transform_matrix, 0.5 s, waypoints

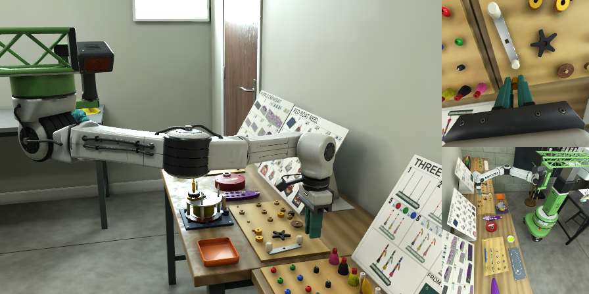R 944 -222 52, 0 0 -100, 13 99 0, 15. Base. Camera 372 -1070 564, 34 90 -27, 94 -35 -1
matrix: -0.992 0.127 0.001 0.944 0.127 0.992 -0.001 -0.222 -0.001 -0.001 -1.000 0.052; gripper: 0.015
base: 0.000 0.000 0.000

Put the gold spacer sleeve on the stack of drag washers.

matrix: -0.992 0.127 -0.001 0.851 0.127 0.992 0.000 -0.108 0.001 0.000 -1.000 0.136; gripper: 0.000
